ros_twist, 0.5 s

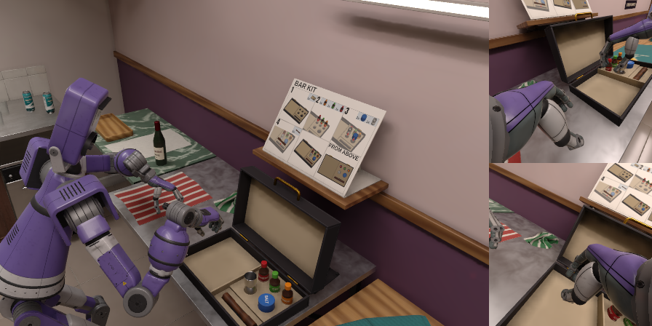R 438 -301 164, 16 22 -96, 97 13 19, 26, tips 15 26 124, 21 68 126, 4 67 126, -12 67 121. L 394 -82 144, -16 -38 -91, -92 39 -1, 60, tips 15 -9 125, 22 -84 126, 3 -84 125, -13 -85 122. Base. Camera -138 -1327 1077, 51 71 -48, 81 -58 0

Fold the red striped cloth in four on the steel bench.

right_twist: {linear: {x: 0.000, y: 0.000, z: 0.000}, angular: {x: 0.00, y: 0.00, z: 0.00}}
right_gripper: {position: 0.026}
right_thumb: {thumb_x: 0.000, thumb_y: 0.000, thumb_z: 0.000}
right_index: {index_x: 0.000, index_y: 0.000, index_z: 0.000}
right_middle: {middle_x: 0.000, middle_y: 0.000, middle_z: 0.000}
right_ring: {ring_x: 0.000, ring_y: 0.000, ring_z: 0.000}
left_twist: {linear: {x: 0.000, y: 0.000, z: 0.000}, angular: {x: 0.00, y: 0.00, z: 0.00}}
left_gripper: {position: 0.060}
left_thumb: {thumb_x: 0.000, thumb_y: 0.000, thumb_z: 0.000}
left_index: {index_x: 0.000, index_y: 0.000, index_z: 0.000}
left_middle: {middle_x: 0.000, middle_y: 0.000, middle_z: 0.000}
left_ring: {ring_x: 0.000, ring_y: 0.000, ring_z: 0.000}
cmd_vel: {linear: {x: 0.025, y: 0.162}, angular: {z: 0.004}}
